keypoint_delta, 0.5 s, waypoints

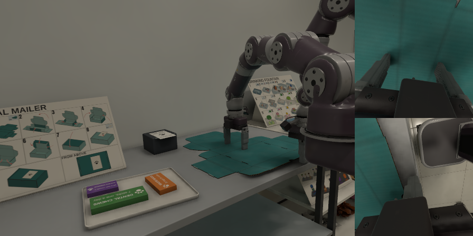R 419 335 792, -1 100 0, 52 1 -86, 0. L 233 338 1012, 0 100 0, -51 0 86, 94. Base. Camera 1153, -1 20 98, 100 7 0

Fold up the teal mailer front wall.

R495490520500500500500500500 L500508498498500503503500496 B500500500
